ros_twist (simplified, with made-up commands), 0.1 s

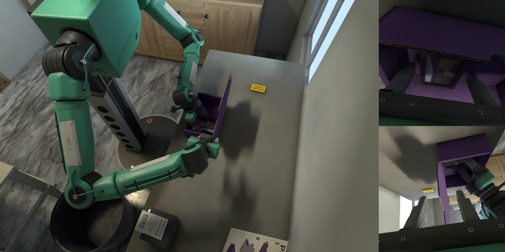R 517 -265 1034, 8 72 -69, -99 11 0, 51. L 455 -97 868, 43 -4 -90, 9 100 0, 90. Base. Camera 595 -663 1812, -19 49 -85, 97 22 -9

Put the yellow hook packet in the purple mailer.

right_twist: {linear: {x: 0.000, y: 0.000, z: 0.000}, angular: {x: 0.00, y: 0.00, z: 0.00}}
right_gripper: {position: 0.051}
left_twist: {linear: {x: 0.005, y: 0.020, z: 0.185}, angular: {x: 0.00, y: 0.00, z: 0.00}}
left_gripper: {position: 0.090}
cmd_vel: {linear: {x: 0.000, y: 0.000}, angular: {z: 0.00}}
